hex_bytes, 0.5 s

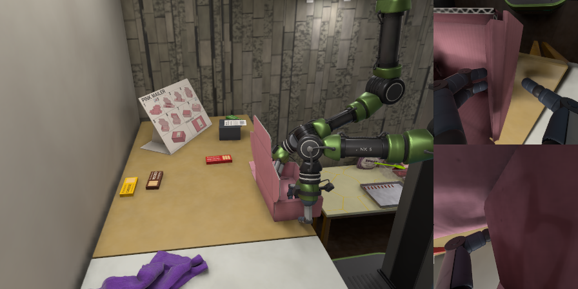R 161 627 986, -61 66 -43, 39 -22 -89, 0, tips 0 -8 128, 12 6 129, -12 7 129. L 238 615 765, -11 94 33, 10 35 -93, 53, tips 0 34 134, 12 -36 136, -12 -36 136. Base. Camera 643, -2 43 90, 100 4 0

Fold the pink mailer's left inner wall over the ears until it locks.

800800800800800800FFF8008008008008008008008008007837F46E76CD8EFA1F6E080082282C800828838800851830800800800
